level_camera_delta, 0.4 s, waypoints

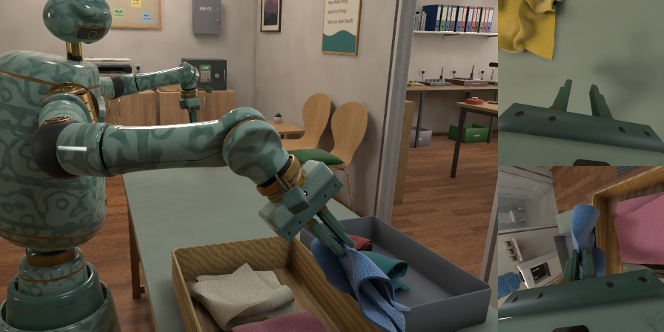R 141 287 595, 68 73 5, -69 65 -32, 7. L -216 348 1796, 11 99 11, 32 7 -94, 34. Base. Camera 469, 1 28 96, 100 -2 0

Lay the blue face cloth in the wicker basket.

R402574467496504523497 L500500500 B500500500
